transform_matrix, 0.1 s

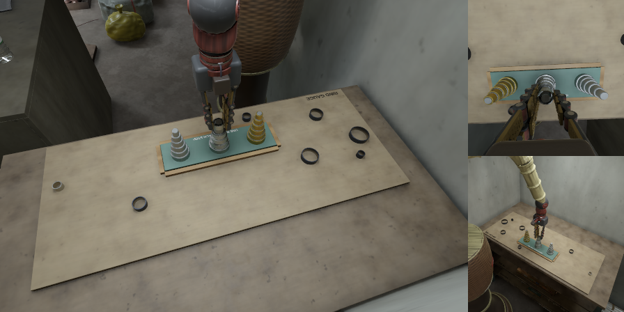R 516 197 135, 0 0 -100, 73 -68 0, 28. Camera 887 446 635, -50 -27 -83, -51 86 3
matrix: 0.683 0.731 0.000 0.516 0.731 -0.683 0.001 0.197 0.001 -0.001 -1.000 0.135; gripper: 0.028

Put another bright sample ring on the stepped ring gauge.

matrix: 0.683 0.731 0.002 0.514 0.731 -0.683 0.002 0.197 0.003 0.000 -1.000 0.131; gripper: 0.019
